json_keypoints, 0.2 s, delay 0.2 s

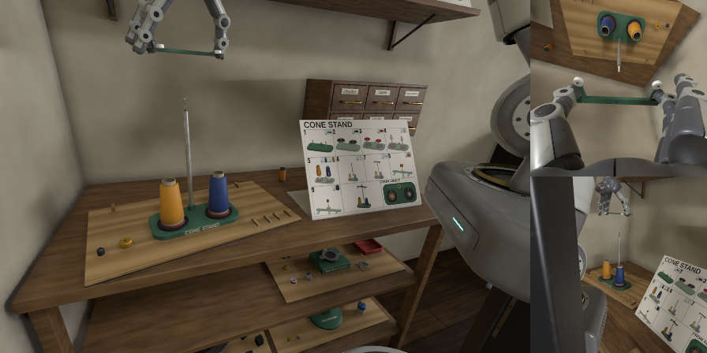R 678 -83 1217, 24 -18 -95, 61 79 0, 124, tips 0 -76 176, 30 100 175, 0 71 179, -30 100 175. Base. Camera 347 447 1170, 24 -89 -38, -96 -28 5
{"arm": {"points": [649.3, -61.4, 1331.6, 633.8, -139.9, 1216.9, 721.7, -26.3, 1217.2], "thumb": [0.0, -76.1, 176.0], "index": [30.3, 99.8, 174.7], "middle": [0.0, 70.7, 178.6], "ring": [-30.3, 99.8, 174.7]}, "base": [0.0, 0.0, 0.000]}

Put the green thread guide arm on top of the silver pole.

{"arm": {"points": [651.8, -58.2, 1281.4, 640.1, -131.0, 1166.8, 719.6, -29.5, 1166.8], "thumb": [0.0, -53.8, 178.3], "index": [30.3, 99.7, 174.8], "middle": [0.0, 36.6, 178.7]}}
